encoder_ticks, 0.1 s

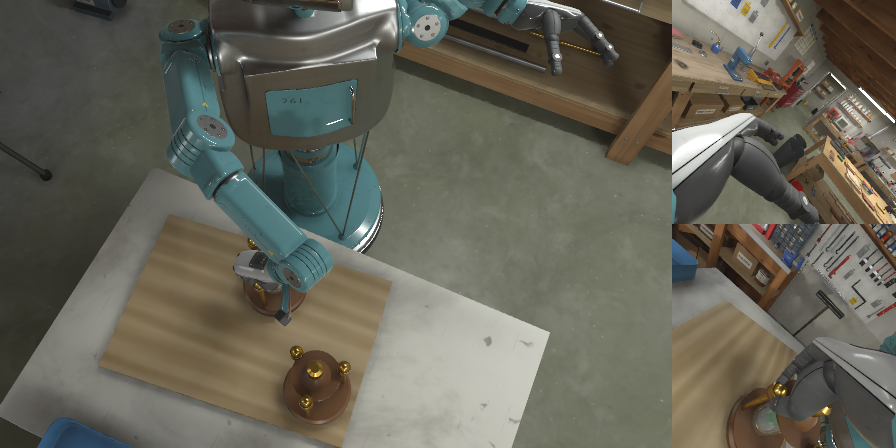R joints 122 1 -128 48 121 -115 163, 553 -165 167, 0 0 -100, -61 -79 0, 9, tips 11 29 124, 16 61 125, 7 45 63. L joints 38 132 20 134 -102 94 3, 382 423 500, 96 22 -15, 25 -94 23, 96, tips 15 12 123, 21 -106 124, 4 -106 125. Torso joints 250. Camera 1025 -99 1437, -41 7 -91, 16 99 0
3433,2055,595,2598,3426,735,3901,9,11,29,124,16,61,125,7,45,63,2485,3553,2273,3576,884,3115,2079,96,15,12,123,21,-106,124,4,-106,125,250

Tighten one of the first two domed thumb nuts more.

3431,2054,594,2594,3427,735,3903,0,12,31,123,17,59,124,7,45,63,2484,3554,2273,3575,884,3114,2079,96,15,12,123,21,-106,124,4,-106,125,250
